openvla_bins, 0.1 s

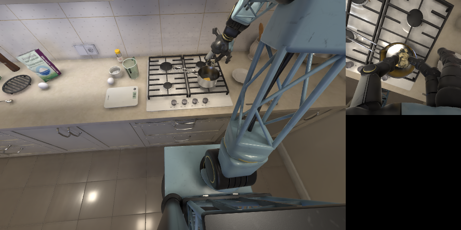R 246 -333 796, -11 25 96, 92 -35 19, 21, tips 0 -23 176, 30 94 176, 0 22 178, -30 94 176. Base. Camera 713, 0 -49 -87

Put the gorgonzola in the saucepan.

124 130 129 126 128 127 11 128 128 128 128 128 128 128 128 128 128 128 128 128 128 128
